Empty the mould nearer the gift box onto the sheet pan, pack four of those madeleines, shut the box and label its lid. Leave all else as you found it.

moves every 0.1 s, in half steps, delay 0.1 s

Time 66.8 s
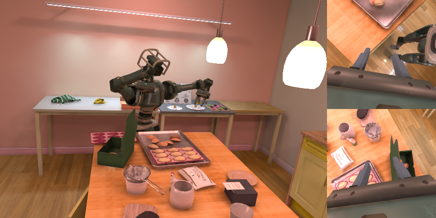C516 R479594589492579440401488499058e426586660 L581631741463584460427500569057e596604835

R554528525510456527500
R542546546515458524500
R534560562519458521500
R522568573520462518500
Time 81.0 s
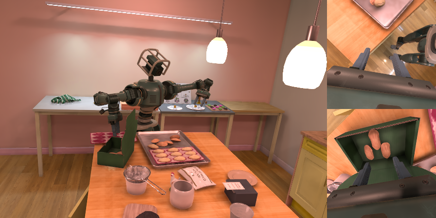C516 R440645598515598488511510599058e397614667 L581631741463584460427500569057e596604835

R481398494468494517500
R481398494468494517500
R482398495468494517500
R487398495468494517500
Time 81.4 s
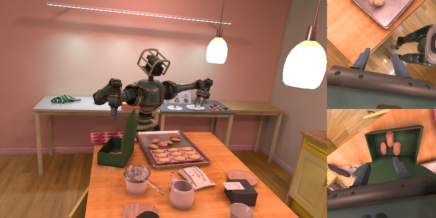C516 R435622597504594465504535594058e397612668 L581631741463584460427500569057e596604835

R497400492471492518496e514470495
R522412489475486520500e522460489
R550426487479482522500e529452489
R580456485486478522500e540452484
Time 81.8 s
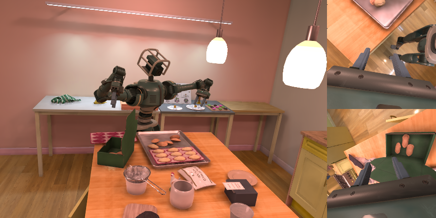C516 R435600595495583445492555583054e400606666 L581631741463584460427500569057e596604835

R597478485495478521500
R606494484501478519500
R607500485502476516500
R607504488502476516500
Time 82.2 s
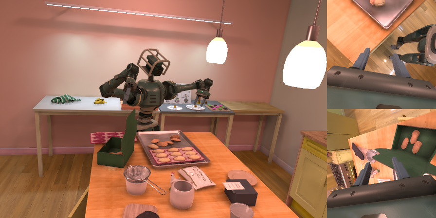C516 R455594592491579439470556577054e411595662 L581631741463584460427500569057e596604835

R605506492503476518500
R603518503507476517500
R598532517509476516500
R581548536510476515500
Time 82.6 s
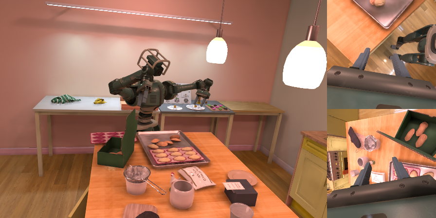C516 R478596591492580440449548571054e427589659 L581631741463584460427500569057e596604835

R563562551514478512500e512508496
R541574564516482508500e495514496
R524578572516486506500e482522495
R513580574516488506500e479526495
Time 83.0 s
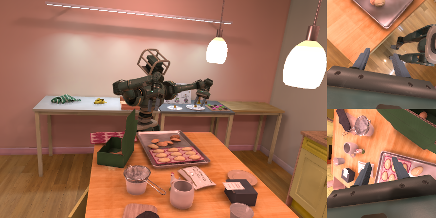C516 R493609602493584447433536565054e431590657 L581631741462584460427500569057e596604835

R510580576516490506500e482524495
R510582576518490505500e485524496
R509580575518490505500e488522496
R509580575518488505500
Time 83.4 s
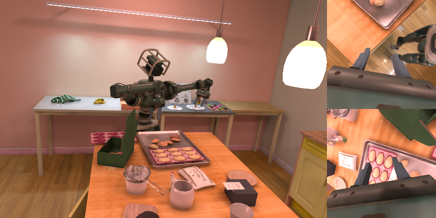C516 R496627618493590457427525563054e427596656 L581631741463584460427500569057e596604835

R510580576518488505500
R510580576516490506500
R510578576516490506500
R509578575516490506500
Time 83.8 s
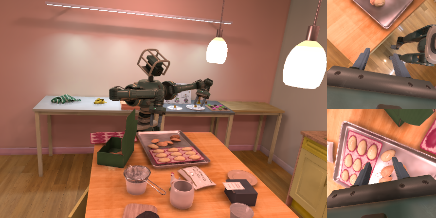C516 R498645635493594467420514559054e426601655 L581631741463584460427500569057e596604835

R507580576518488505500
R508580577518488505500e520514493
R508572570516490506500
R506544543
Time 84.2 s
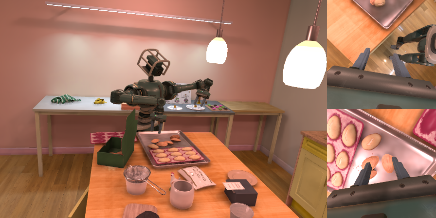C516 R499663652491597479415504553054e430605654 L581631741463584460427500569057e596604835

hold
R500500500502500499500
hold
R500504500500498500500
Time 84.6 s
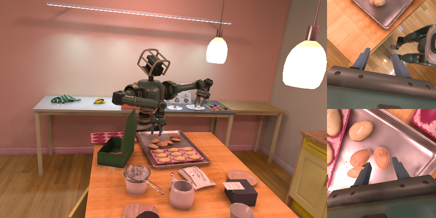C516 R500669658490598483414500551054e432606653 L581631741463584460427500569057e596604835

R501526502500490500500
R501550502500482500500
R500552500500486500500
R500542500500494500500
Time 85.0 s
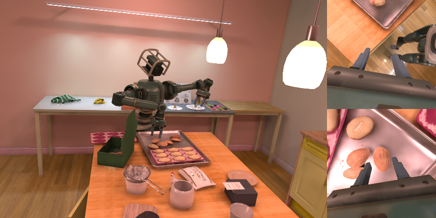C516 R500674658491598482411500545054e432608653 L581631741463584460427500569057e596604835

R500536500500498500500
R500532500
R500520500
R500506500
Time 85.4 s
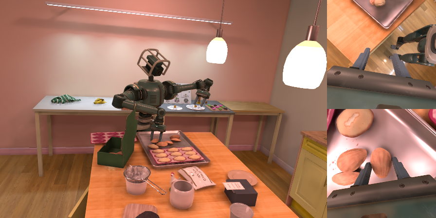C516 R500683658492598482409500542054e433611652 L581631741463584460427500569057e596604835

R500504500500500500480
hold
hold
hold
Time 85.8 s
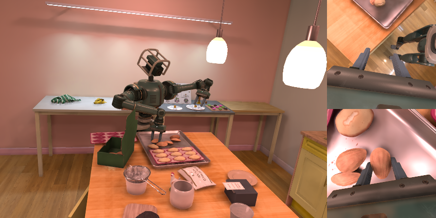C516 R500683658492598482409501542043e433612652 L581631741463584460427500569057e596604835

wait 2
R497502500
R497496500
R498482501501500502497
R500460500500500500490
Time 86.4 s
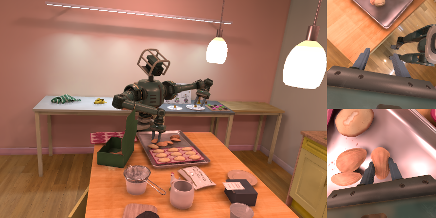C516 R500683658492598482409500542034e433612652 L581631741462584460427500569057e596604835

R500446500e493474505
R500442500500500500509
R500456500
R500480500
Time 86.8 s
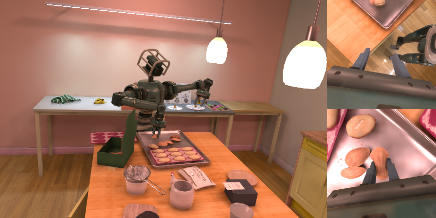C516 R500672658492598482409500542031e431607653 L581631741463584460427500569057e596605835

hold
hold
hold
hold
R500458486497502500495
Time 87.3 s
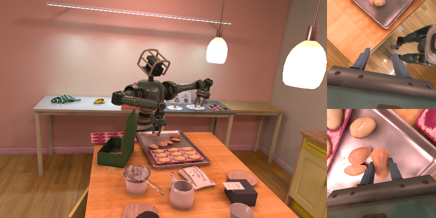C516 R500670658492598482409500542034e431606653 L581631741463584460427500569057e596604835

R498418470494504499500
R494412450490508497500
R490422431487512495500
R491426421484512494500
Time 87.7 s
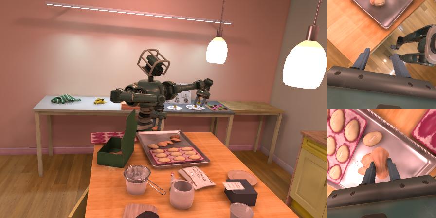C516 R499654650493597477411504546029e429603654 L581631741463584460427500569057e596604835

R491426421482512495500
R491424421482512495500e495476506
R491426421484512494500e497474507
R491426421484512494500
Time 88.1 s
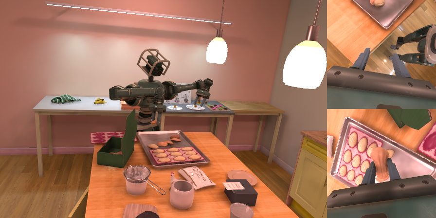C516 R497637632494594466416514553029e426599656 L581631741463584460427500569057e596604835

R492426423482512495500
R490426424482512495500
R489424422484514494500
R489426422484514494500
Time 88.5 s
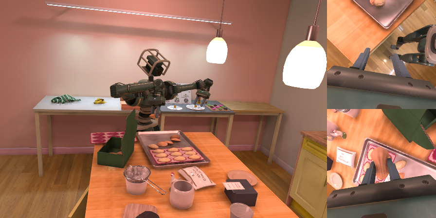C516 R495621615494589455423524558029e427595657 L581631741463584460427500569057e596604835

R487426423481512494500
R477426426481514491500
R462428432483518490500
R441438444484522487500
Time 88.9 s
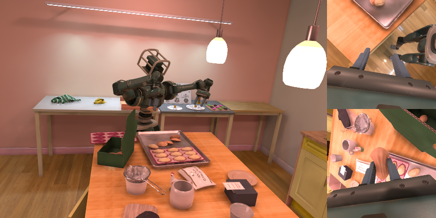C516 R491604598494583445431536563029e431590657 L581631741463584460427500569057e596604835

R422450459487526485500e464494511
R405466476490528483500e445504512
R398482494492526481500
R396494505495524482500
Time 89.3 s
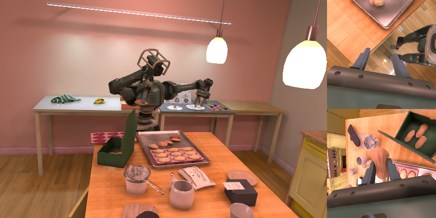C516 R473595591492579439450549571029e425589659 L581631741462584460428500569057e596604835

R398498511497524482500
R398500515497526482500
R398504515499526481500
R401518516505524482500
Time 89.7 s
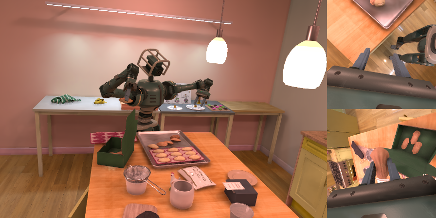C516 R450594593492579439471557577029e409597663 L581631741462584460427500569057e596604835

R409536517510526483500
R437564518517524486500
R465588517524520488500
R490602517529514489500
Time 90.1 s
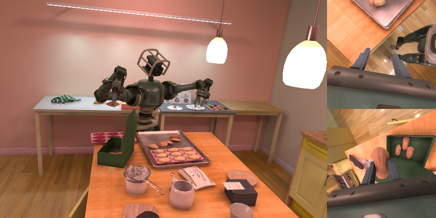C516 R433605597492585448493552585029e399607667 L581631741463584460427500569057e596604835

R506606515533510491500
R513608515533510491500
R514606517531510493500
R514604517531508493500
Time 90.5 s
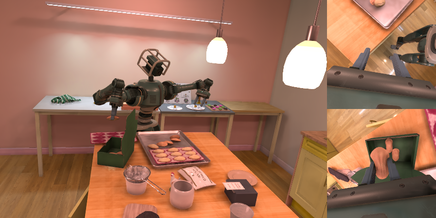C516 R434629600495595470504530595029e396613668 L581631741463584460427500569057e596604835

R513604515531508493500
R513604515531510493500
R515596514530508494500
R509558509518504495500
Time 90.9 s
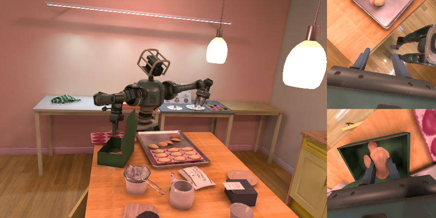C516 R437652603499600495512505599029e397615668 L581631741463584460427500569057e596604835

R502518503
hold
hold
hold
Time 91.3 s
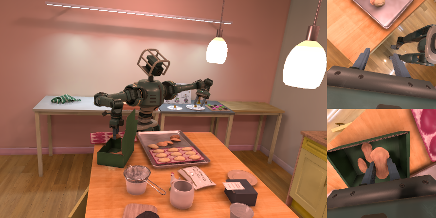C516 R438657604500600500513500599029e398615667 L581631741463584460427500569057e596604835

hold
hold
R499498498
hold
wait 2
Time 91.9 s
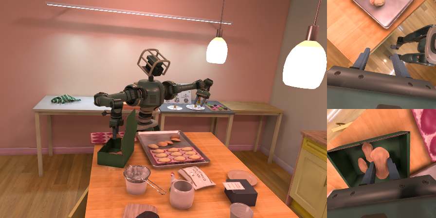C516 R438656604500600500513500599029e398615667 L581631741463584460427500569057e596604835

R502532513
R502564523
R501576522
R500572514
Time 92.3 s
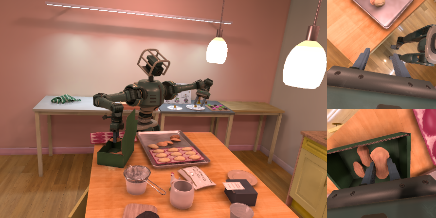C516 R438665607500600500513500599029e396616669 L581631741463584460427500569057e596604835

R500566507
R500560503
R500548500
R500536500500500500524
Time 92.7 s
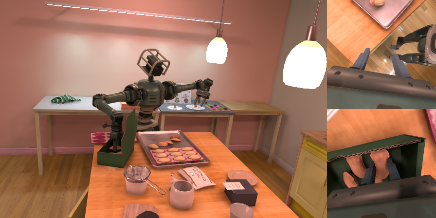C516 R438680608500600500513500599029e394618670 L581631741463584460427500569057e596604835

R500520500
hold
hold
hold
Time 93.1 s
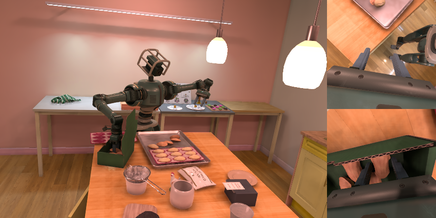C516 R438683608500600500513500599053e395618669 L581631741463584460427500569057e596604835

hold
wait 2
R500454500
R500408497500500500505
R501392492
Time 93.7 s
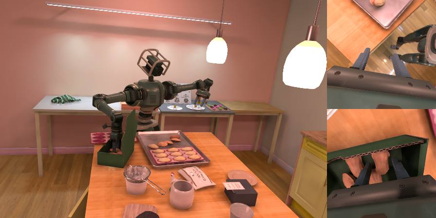C516 R438676608500600500513500599055e394618670 L581631741463584460427500569057e596604835

R498396487501498502487
R488414489500488503500
R476436500496478505500
R469460515495470506500
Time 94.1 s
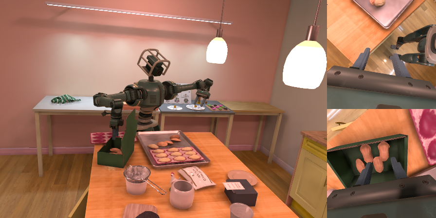C516 R436656606499600499506501600045e396616668 L581631741462584460427500569057e596604835

R467480526493466507500
R466490529493464507500
R466490529493464507500e472526530 Le500498500
R465490530494464509500
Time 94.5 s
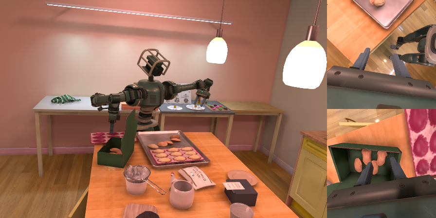C516 R429651611495600492480506598045e390618673 L581631741462584460427500569057e596604835

R466490529493466507500
R466490529493466507500
R466488529493464507500
R466488529494464509500e472510540
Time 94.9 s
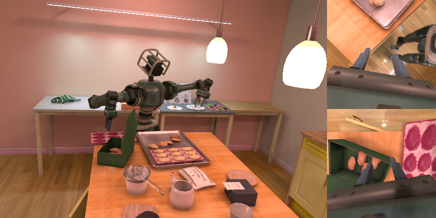C516 R421648618492598485455510588045e384624680 L581631741462584460428500569057e596604835

R465490527494466509500e470498544
R466488529493466507500e471490545
R466488529493464507500e470488551
R466488529493464507500e470488555
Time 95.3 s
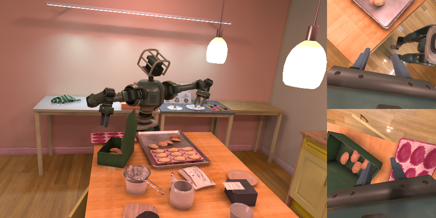C516 R414646624491597477432511572045e378625690 L581631741462584460427500569057e596604835

R470488526495468506500e475486552
R482492515498480504500e484488533
hold
R500502500500500500500
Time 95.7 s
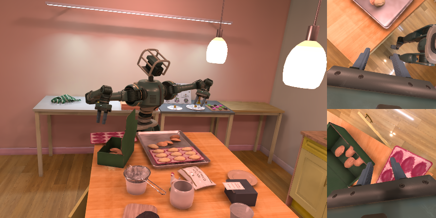C516 R408644629492596472419510557045e373622700 L581631741463584460427500569057e596604835

R502500499
R500500500
B497498503
B491495509
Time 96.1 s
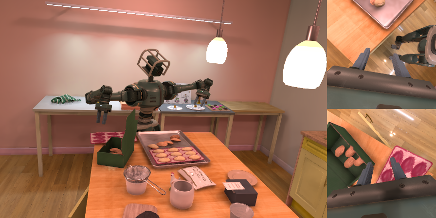C516 R408644628492596472419510558045e372622700 L581631741463584460427500569057e596604835

B485490516
B479486523
B473482529
B468479534
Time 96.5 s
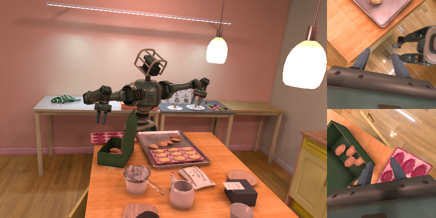C516 R408644626493596471416510553045e369622697 L574631749465584458424500565057e586604842

B463475539
B459472545
B455469549
B451467553
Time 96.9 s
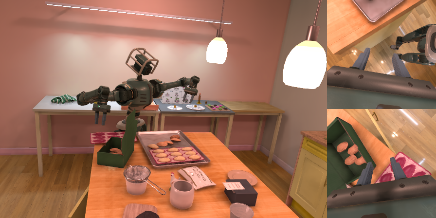C516 R408644622497596471410510542045e361622687 L557631765470584454416500554057e559604858

B448464556
B446462559
B444461561
B443460563
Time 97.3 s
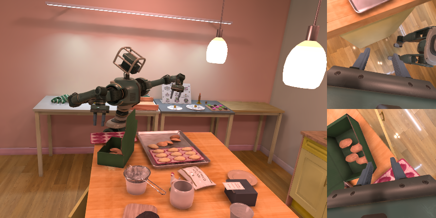C516 R408644616502596471404510525045e351622673 L530631783479584450408500539057e517604874

B442459564
B442459564
B443459563
B445460561
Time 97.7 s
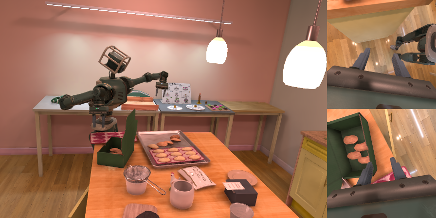C516 R410644610508596472401510506045e343622654 L497631797489584446402500520057e467604884

B446462559
B448464557
B451466554
B454469550
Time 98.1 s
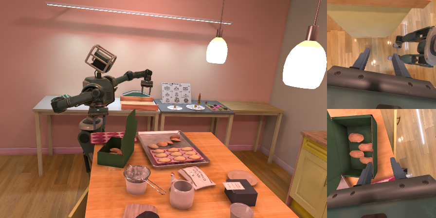C516 R413644604513596474401510488045e339622635 L465631803499584445400500502057e418604884

B459472545
B463475540
B468478535
B473482529
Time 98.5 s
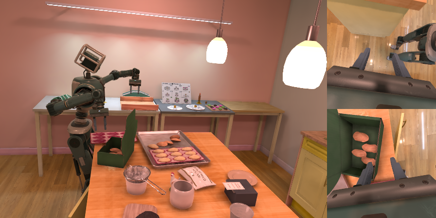C516 R416644600516596476404510475045e338622620 L440631805506584446401500489057e381604878

B478486523
B484490517
B490494511
hold
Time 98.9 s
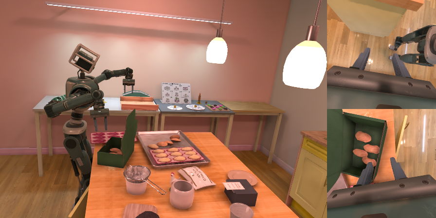C516 R417644598518596477406510469045e338622612 L428631804510584446402500482057e362604872

B496497502
B491493505
B483488510
B477483514
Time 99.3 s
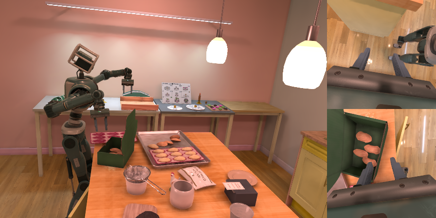C516 R417644597518596477406510467045e338622610 L425631803510584446402500481057e358604870

B471479518
B465475521
B460471524
B457468526
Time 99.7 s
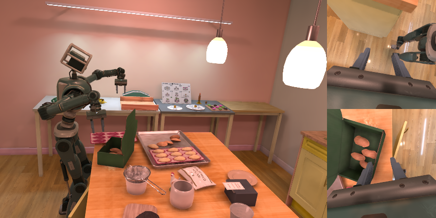C516 R414644590519596478408510462045e335622599 L410631796514584447403500475057e341604860

B454466528
B451464530
B450462531
B450461531
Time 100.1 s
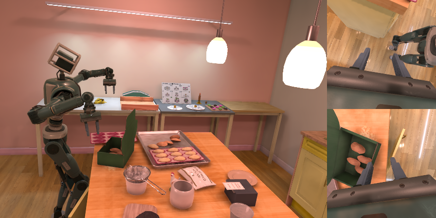C516 R409644578521596480412510454045e330622581 L387631783518584448406500467057e314604842

B450462531
B451463530
B453465529
B455467527
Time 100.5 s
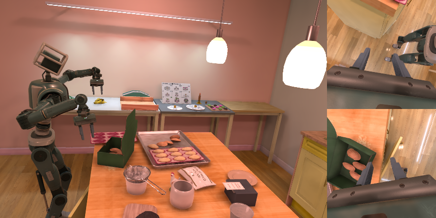C516 R406644565523596482417510446045e327622560 L365631767523584451409500458057e286604818

B459470525
B464474522
B469477519
B475481515
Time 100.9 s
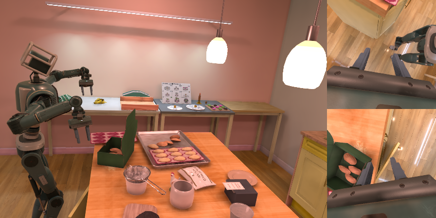C516 R404644554525596484421510440045e325622543 L348631753527584453413500451057e265604797

B481486511
B487491508
B494496504
B500497497
